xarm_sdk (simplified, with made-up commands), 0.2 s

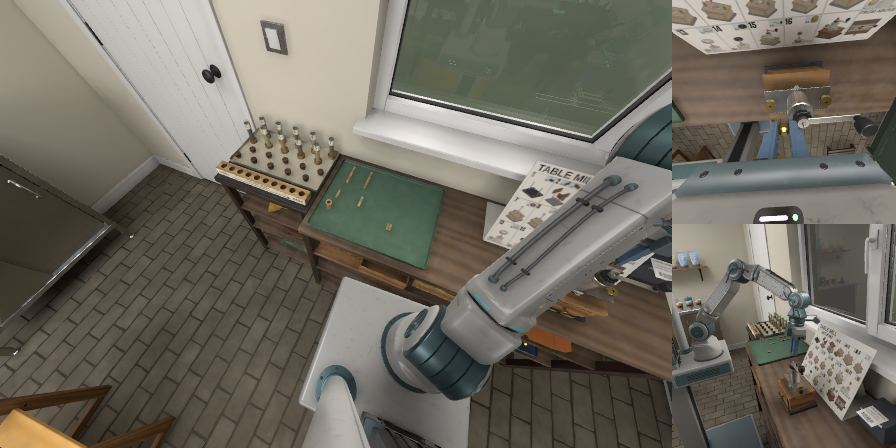R 420 -402 229, -21 2 -98, -5 -100 0, 15. Base. Camera -14 173 754, 47 18 -87, 35 -94 0
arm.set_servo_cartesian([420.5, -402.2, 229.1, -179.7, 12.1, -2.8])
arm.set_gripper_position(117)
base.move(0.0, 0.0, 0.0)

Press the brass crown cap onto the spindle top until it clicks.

arm.set_servo_cartesian([422.7, -427.7, 229.4, -180.1, 12.0, -2.8])
arm.set_gripper_position(1)
base.move(0.0, -0.1, 0.0)
